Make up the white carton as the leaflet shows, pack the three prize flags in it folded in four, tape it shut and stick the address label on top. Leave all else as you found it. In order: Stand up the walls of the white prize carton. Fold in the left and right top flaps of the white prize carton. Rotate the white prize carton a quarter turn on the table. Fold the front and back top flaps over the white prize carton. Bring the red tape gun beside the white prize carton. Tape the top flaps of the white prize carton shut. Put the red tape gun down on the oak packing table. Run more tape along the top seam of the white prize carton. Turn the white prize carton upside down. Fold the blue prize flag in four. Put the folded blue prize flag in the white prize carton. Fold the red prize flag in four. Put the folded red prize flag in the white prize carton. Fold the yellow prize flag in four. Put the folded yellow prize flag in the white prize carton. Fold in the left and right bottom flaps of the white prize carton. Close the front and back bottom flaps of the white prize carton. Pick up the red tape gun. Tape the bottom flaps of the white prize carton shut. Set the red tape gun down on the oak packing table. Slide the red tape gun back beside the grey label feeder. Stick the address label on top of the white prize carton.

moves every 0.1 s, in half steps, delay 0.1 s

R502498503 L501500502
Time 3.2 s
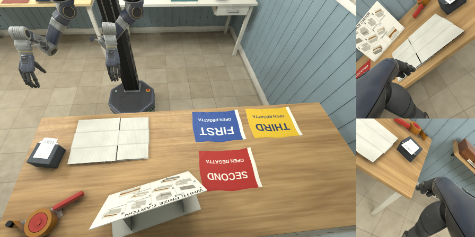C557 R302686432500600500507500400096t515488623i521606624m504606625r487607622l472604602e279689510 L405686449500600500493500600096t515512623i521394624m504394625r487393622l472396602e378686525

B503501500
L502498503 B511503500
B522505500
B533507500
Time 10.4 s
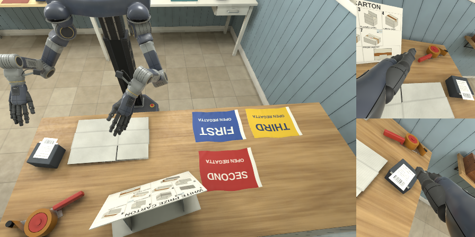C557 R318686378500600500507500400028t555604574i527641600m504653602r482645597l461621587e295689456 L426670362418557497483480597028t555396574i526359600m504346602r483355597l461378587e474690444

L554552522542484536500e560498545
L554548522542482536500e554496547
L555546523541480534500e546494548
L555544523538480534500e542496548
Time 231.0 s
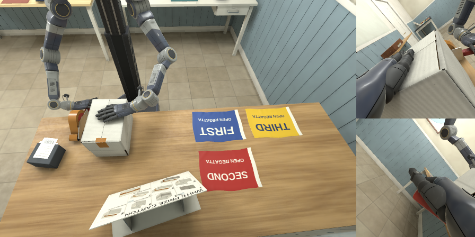C557 R362750423555583499579448533000t565595580i522566597m505565599r487561594l470557583e306677472 L420703378456589487586546523028t551395574i527356597m504347602r482355597l460377585e486664461

Ri500495496m500496496r500496496l500497498
Ri500495496m500496495r501496496l500497497
Ri500495496m500496496r501497496 Li500499500
Rm500497497r500498497
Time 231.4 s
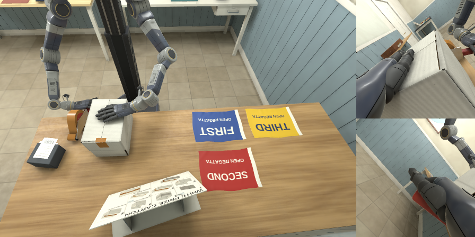C557 R362750423555583499579448533000t565595580i522563595m505561594r488556590l470554581e306677472 L420703378456589487586546523028t551395574i527357596m504347602r482355597l460377585e486664461

Ri500497497m500497497r500498497l500499499 Li500500501
Ri500497497m500497497r500498497
Ri500497497m500498497r500498497l500499499
Ri500497497m500498497r500498497
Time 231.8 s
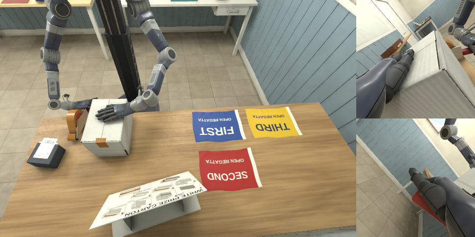C557 R362750423555583499579448533000t565596580i522561594m505557590r488554586l470553579e306677472 L420703378456589487586546523029t551395574i527356597m504347602r482355597l460377585e486664461

Ri500497497m500498497r500498497l500499499
Ri500497497m500498497r500498497
Ri500497497m500498497r500498497l501499499
R500496503i500497497m500498497r500498497
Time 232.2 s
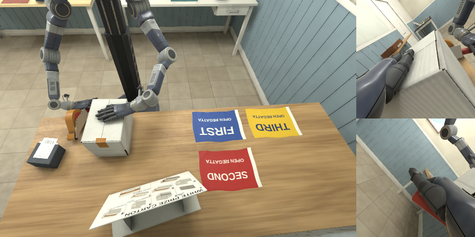C557 R362750423555583499579448533000t565596580i523557591m505555587r488552583l470552579e306677472 L420703378456589487586546523029t551395574i527356597m504347602r482355597l460377585e486664461

R501492502i500497497m500498496l500499499
R501490502i500498497r500499497
R498488501i499498497m500498496r500499497l500499499
R498486501i499498497r500499497l500499499
